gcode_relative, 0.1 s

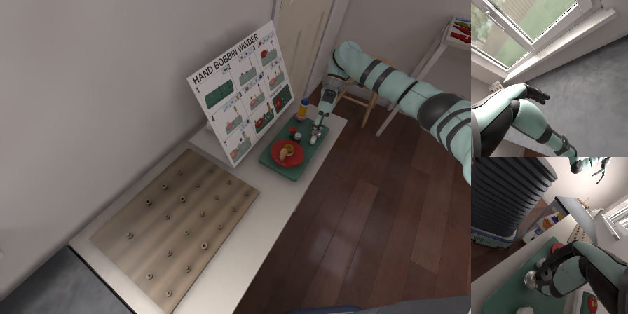R 72 -658 79, 0 0 -100, 56 83 0, 22, tips 13 22 104, 20 56 106, 6 56 105. L 538 159 318, 0 0 -100, -100 0 0, 81, tips 13 10 103, 18 -89 104, 3 -90 105. Base. Camera 402 -136 612, -7 -60 -79, -100 8 3

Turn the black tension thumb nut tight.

T1 G91 G1 X-0.3 Y-0.1 Z0.3 A0.0 B0.0 C-5.9 S3.7
T1 M100 (thumb) 0.0 4.8 -1.5
T1 M100 (index) -0.5 -2.1 -0.5
T1 M100 (middle) 0.0 -2.2 -0.5
